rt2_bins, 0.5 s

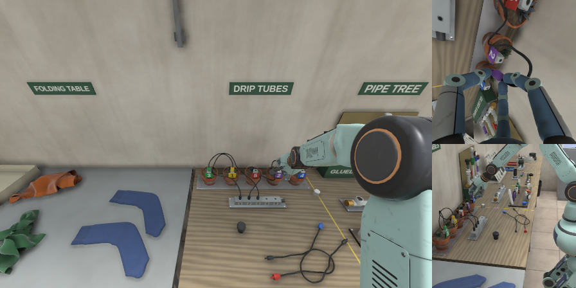R 631 -125 1017, 64 -14 -76, 75 -10 65, 18, tips 0 -34 147, 8 2 145, -8 2 145. Base. Camera 60 210 1550, 82 0 -58, 0 -100 0

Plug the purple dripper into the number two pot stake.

0 151 130 120 132 112 124 250 128 128 128 128 128 128 128 128 128 128 128 128
